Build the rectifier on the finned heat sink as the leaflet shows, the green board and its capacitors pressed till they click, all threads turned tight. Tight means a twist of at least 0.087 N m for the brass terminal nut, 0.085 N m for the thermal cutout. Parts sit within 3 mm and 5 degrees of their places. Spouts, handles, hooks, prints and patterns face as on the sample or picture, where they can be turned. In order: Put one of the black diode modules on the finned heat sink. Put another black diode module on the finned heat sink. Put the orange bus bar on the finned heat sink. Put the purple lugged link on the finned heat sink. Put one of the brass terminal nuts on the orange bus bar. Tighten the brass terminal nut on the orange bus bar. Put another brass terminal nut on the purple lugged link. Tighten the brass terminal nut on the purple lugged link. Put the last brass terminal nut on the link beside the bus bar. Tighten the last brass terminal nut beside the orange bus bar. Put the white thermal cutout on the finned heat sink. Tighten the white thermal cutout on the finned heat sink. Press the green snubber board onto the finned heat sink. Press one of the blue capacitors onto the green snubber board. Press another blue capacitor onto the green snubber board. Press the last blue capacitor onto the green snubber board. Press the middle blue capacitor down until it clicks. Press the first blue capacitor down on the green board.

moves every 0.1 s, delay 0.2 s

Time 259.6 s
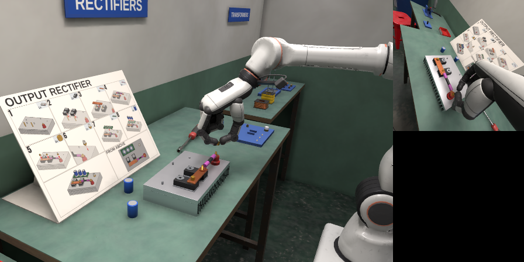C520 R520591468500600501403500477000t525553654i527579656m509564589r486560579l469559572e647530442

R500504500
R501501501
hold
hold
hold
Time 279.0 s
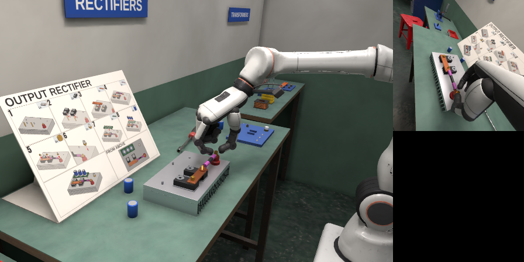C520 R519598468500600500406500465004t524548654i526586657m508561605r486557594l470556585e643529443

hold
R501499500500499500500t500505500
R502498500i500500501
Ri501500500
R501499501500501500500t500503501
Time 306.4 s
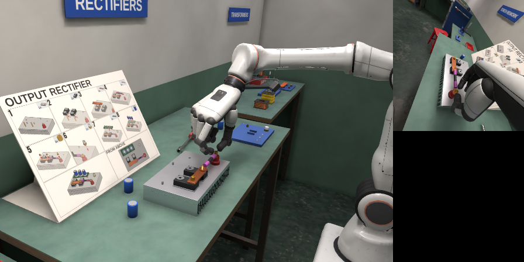C520 R518597469500600500425500433005t524548654i525587657m509562606r486557593l470555585e632529448

hold
Ri500498500
hold
hold
hold
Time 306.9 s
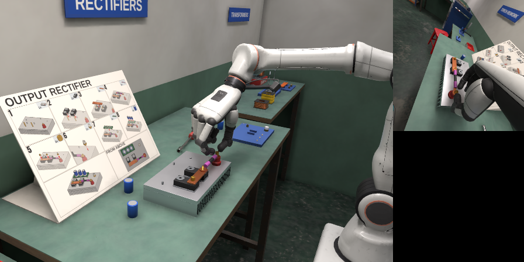C520 R519597468500600500426500433005t524547654i525586656m509562606r486557593l470555585e632529448

hold
R503500499501499500500t500502500i500497500
R503500499t500505500i501495500
R503501499
R503502499500502500500t500504500i501494499
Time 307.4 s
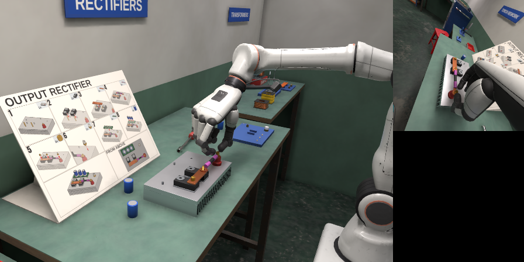C520 R519597468500600500426500433004t524548654i525585657m509562605r486557593l470555585e633529448

R503502500500506500500t500503500i501494499
R503501500500510499500t500498500
R502501500500516500500i500495500
R501501500501521500500i500496501
R502500500501524500500t500501500i500501500
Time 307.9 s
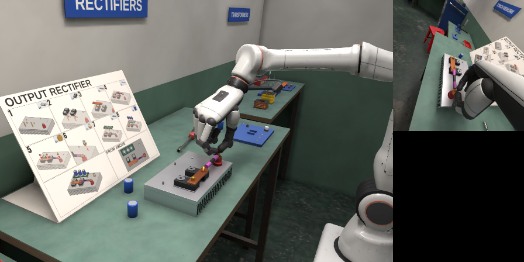C520 R519597467501600499419500441000t524552655i526578656m509562605r486557593l470555585e635529447

R502500501501526501500t500504499i500499499m500500498r500500499l500500499
R502500501501527501500i500498498m500500496r500501496l501501497
R501500500501525501500t501504499m500499495r500500496l501500496
R500500500501523501500t501504499m500500495r500500496l501501496
R501500500501522501500m500500496r500501497l500501497
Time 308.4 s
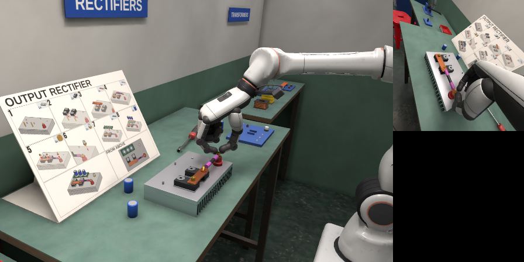C520 R520598468501600499401501483000t523552654i526576656m509562602r486558591l470556583e647530442

R500500499501522501500i500499500m500501497r500501497
R500500499501522501500l500500498
R500501499501521500500t503505498
R499501499501522500500
R499501499500523500500
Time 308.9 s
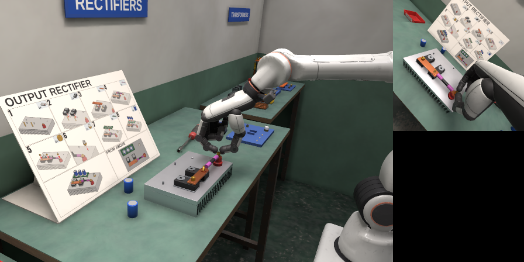C520 R520597468500600499403500524000t522552655i526576656m509562597r486558586l469557578e654531442

R499501499500525500500
R498501499501527500500
R498501499501530500500
R498501500501532500500m500500499
R498501500501532500500t502504499
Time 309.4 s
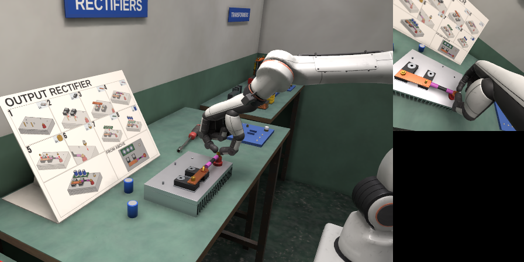C520 R521598467500600499424501565000t523551654i526576656m509562597r486558586l469557578e654531446

R497501500501526499500t501501500i500499500m499500500
R497501500501517499500t500499500i500501500m500500501
R498501501501504499500t500499500
R499501501500490499500t500498500i499503500
R500500502500478499500t500498500i499503500
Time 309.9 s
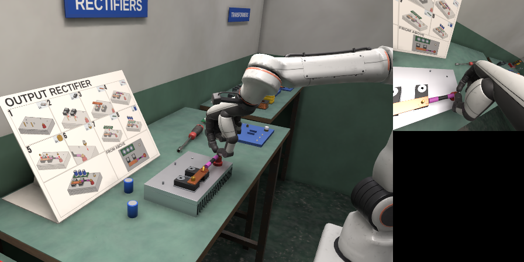C520 R521598467499600500459500591000t522550654i526577656m509562597r486558586l469557578e643529448

R500500502500472500500t501497500i500503500
R500499501500469501500t501497500i500502500
R500499501500469501500t500498500
R500498501500471502500
R500498501500475502500t500502500i499503500m500500503r500500503l500500502
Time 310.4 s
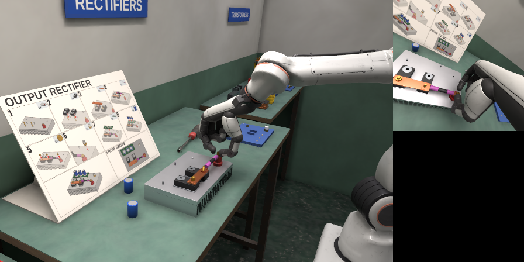C520 R520598467502600500423502564004t523546654i526580656m509563598r486558586l469557578e650530447

R500498501500477502500t501503500m500499505r500498504l501499503
R500499501500479501500m499499505r500498504l501499505
R500499501500480501500m499500503r500500503
R500499501499480501500t501501500m500500502r500501502
R500499501499480501500t501501500r500501502
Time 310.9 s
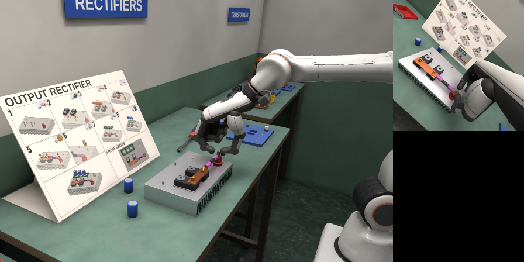C520 R520598467501600501403501524003t524548655i525584656m509561603r486556591l470556582e654531443

R500499501499480501500m500500501
R500499501500480500500
R500499501500478500500t500499500i500502500
R500500500499477500500m500500501r500500501l500500501
R500500501499476500500i500501500
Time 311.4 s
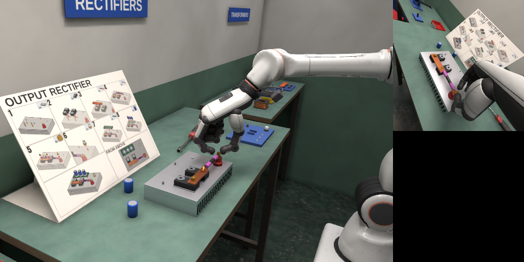C520 R520598467500600501401501486002t525549654i525584656m509561604r486557593l470556583e650531442

R500500501500477500500m500500501
R500499501500479500500
R500500500499483499500
R500500500499488499500
R500500500499494499500
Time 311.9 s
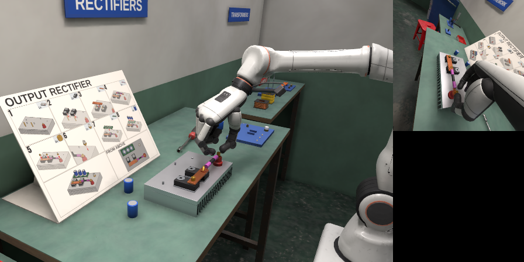C520 R520597467499600501415500447004t524548654i525585656m509561605r486557594l470556584e640529444

hold
R501500501500500500500
hold
hold
hold
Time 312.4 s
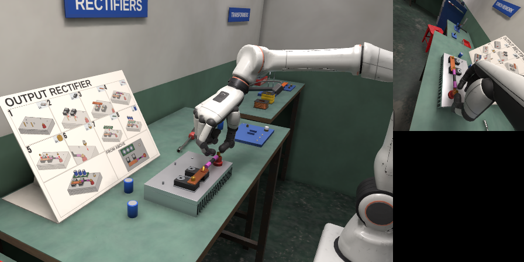C520 R519598467500600500420500441004t524548654i525585656m509561605r486557594l470556584e636529446

R503499498500499500500t500505500i500495500
R505499497
R505500497
R504502498500501499500t500503500i501493499
R504502498500505499500
R504502498500509500500t500498500
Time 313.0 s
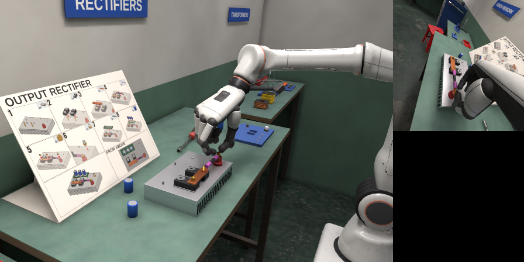C520 R520597467500600500420500440000t525553654i525585658m509561605r486557594l470556584e637529446

R504502498500514500500i501492499
R504502499500519500500i501492498
R504502499500522500500i501492498
R504503499500524500500i501492498
R503502499501523501500t500502499i500497498
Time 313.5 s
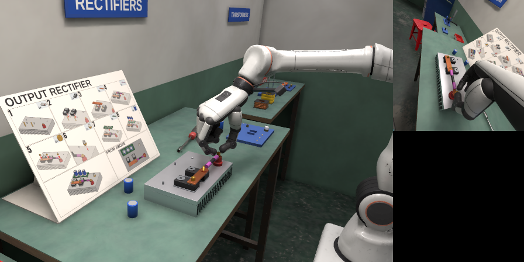C520 R520597467500600500409500459000t524551655i525582659m509561605r486557594l470556584e643529443

R503502500501522501500t501504498i501496497m500500497r500500497l501500498
R503502500501522500500m500500496r500500496l501500496
R502501500501521500500t500502499i501496498m500500495r500500496
R502501500501520500500t500502499i501495498m500500496r500500496l500501497
R502501500500521501500t500503499m500500496r500501496l500501497
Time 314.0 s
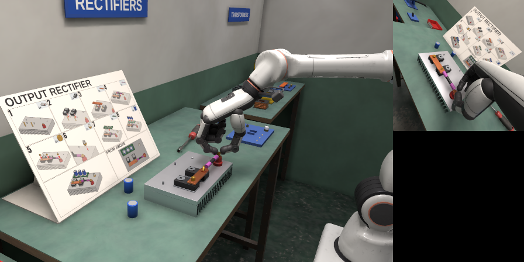C520 R521597467500600499400500500000t525553653i526579656m509562602r486557591l470556582e653531441

R502501501500521501500t501504499i501494498m500500496r500501496l501501497
R502501500500521500500i501493497m500500496r500501496l501501497
R502501500501523499500t501505498m500500496r499501496l500501497
R502502500501525499500i501492496m500501496l500501497
R502501500500528500500m500501496r499501497l500501497
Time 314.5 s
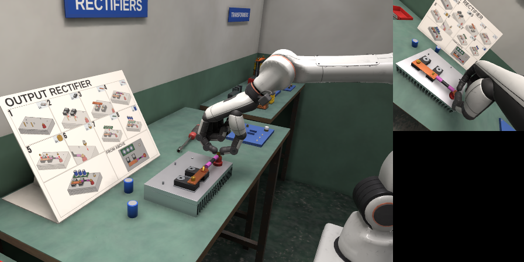C520 R521597467500600499407500537000t525554654i526579657m509562596r486558585l470557577e656532444

R502501500500531500500m500501497r500502498
R502501500500532500500m500501498r500502498l500501498
R501501499500531499500t500504498i501494497r500501499
R501501499501525499500t500501499i500498499m500500501r500499500l500500501
R501501500501517499500t500499500i500501500m500499501r500499501
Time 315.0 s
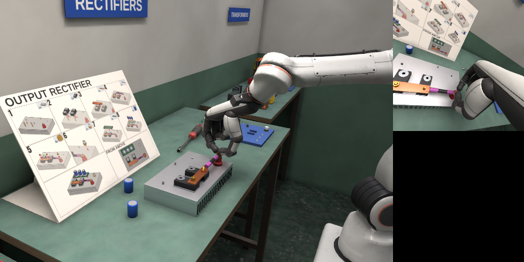C520 R521598467499600499440500580000t525554654i526579657m509563590r486560581l469559573e650530448

R501501500500503499500i500502500
R501501500500490499500t500497500i500503500
R501501501500479499500i499503500
R501500501500471500500t500496501
R501500501500468500500i500502500m500500502r500499502l501499501
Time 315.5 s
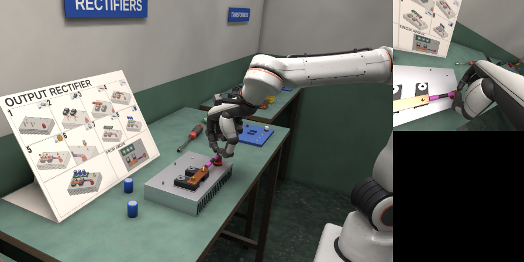C520 R522598466500600500455500589000t525553653i526581657m509563591r486559581l469559574e644530448

R501498501500468501500t500499501m500499508r500499503l500499502
R500499501500471501500i500501500m500500509r500498508l501497505
R500499501500475501500m500500508r500499507
R500499501499477501500m499500503r500500506l501498504
R500498501499478502500m499500503r500500503l501499503
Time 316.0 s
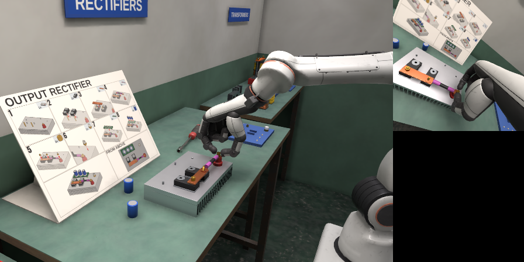C520 R522598467502600500415501553002t525549654i526584657m509562598r486558585l469557576e655531446

R500498501499480501500m500500503r500500503
R500499501500480501500m500500503r500500503l501500503
R500500501500480501500m500500503
R500500501499480500500l500500502
R500499500499479500500l500501502
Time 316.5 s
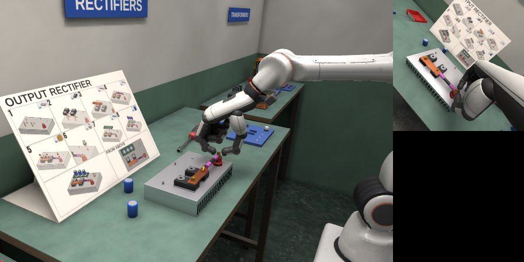C520 R521598467501600501401501514002t525550655i526584657m509561604r486557593l470555582e655532442

R500499500499479500500t499498500i499501500
R500499500499478500500
R500500501499477500500i500501500
R500500501499477500500
R501500500500479499500
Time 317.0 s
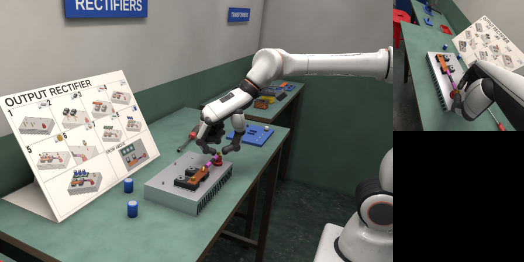C520 R521598467500600500403500475004t524548654i525585657m509561605r486557594l470556585e648530442

R501501499500484499500
R501501498499489499500i500499499
R502501498499494499500
Ri500498499
hold
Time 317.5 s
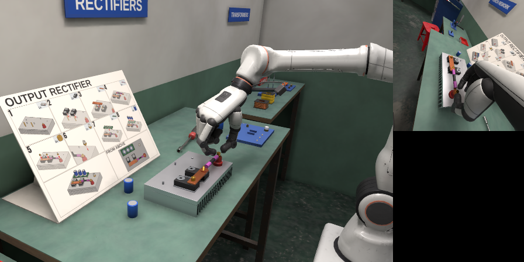C520 R520597467500600501417500444005t524548654i525587657m509562606r486557594l470556585e639529445

hold
R503501497500499500500t501505500i501495500
R503501497500498500500t500505500
R503501497t500504500i501494500
R503502497500501499500t500503500i501494499
R503502497500505500500i501493499
